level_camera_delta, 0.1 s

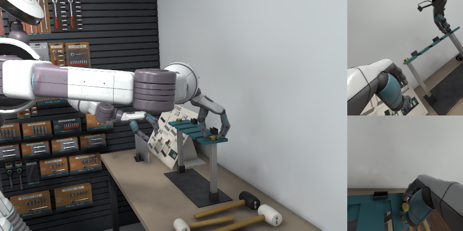R 143 401 1430, -1 100 0, 96 1 -27, 35, tips 21 30 153, 30 85 154, 6 86 155. L -133 490 1787, 56 82 6, -82 57 -10, 34, tips 21 -31 153, 29 -85 154, 6 -85 154. Base. Camera 693, -1 22 98, 100 4 0

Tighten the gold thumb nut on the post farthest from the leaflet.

R499499498500483500499t500500500i500500500m500500500 Lt500500500 B500500500
